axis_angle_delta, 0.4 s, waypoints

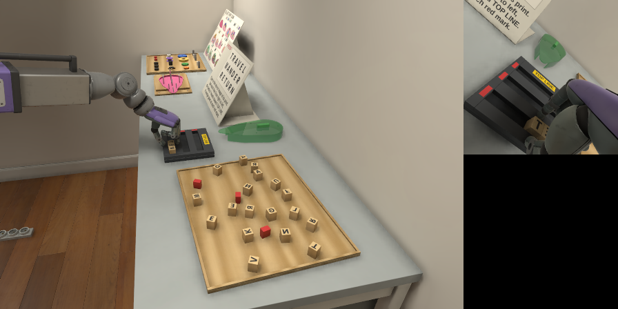R 756 52 861, 1 -2 -100, 94 -34 2, 12, tips 15 26 122, 15 72 123, 7 33 80, -9 30 73, -17 31 64. Base. Camera 410 -815 1385, 48 70 -53, 83 -56 1

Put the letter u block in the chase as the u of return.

position: 0.0 0.0 1.4; gripper: 1.3; thumb: 0.0 -0.1 0.0; index: 0.0 -0.2 0.0; middle: 0.0 0.3 0.6; ring: 0.0 0.2 0.5; little: 0.0 0.1 0.6
